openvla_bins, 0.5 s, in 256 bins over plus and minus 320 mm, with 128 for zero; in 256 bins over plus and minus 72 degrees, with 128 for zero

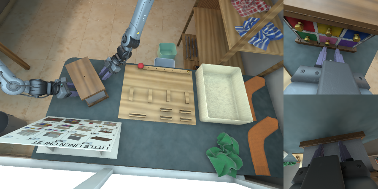R -382 -29 796, 47 2 88, -52 -80 29, 50. L -245 -117 846, -70 60 39, -52 -80 29, 28. Base. Camera 796, 7 -38 -92

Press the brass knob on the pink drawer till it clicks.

134 124 129 129 130 126 136 120 130 125 127 127 130 77 128 128 128
